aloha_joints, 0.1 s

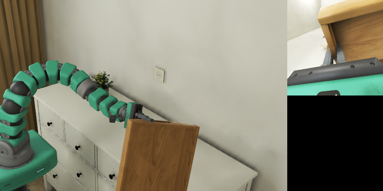R joints -33 6 -33 28 -90 11 56, 592 351 430, 99 3 16, 16 -33 -93, 11. Torso joints 418. Camera 1392 -469 1152, -63 62 -47, 68 73 5
[-0.569, 0.096, -0.581, 0.487, -1.569, 0.198, 0.977, 0.10, 0.418]

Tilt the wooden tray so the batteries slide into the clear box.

[-0.693, 0.111, -0.546, 0.514, -1.610, 0.250, 1.019, 0.00, 0.419]
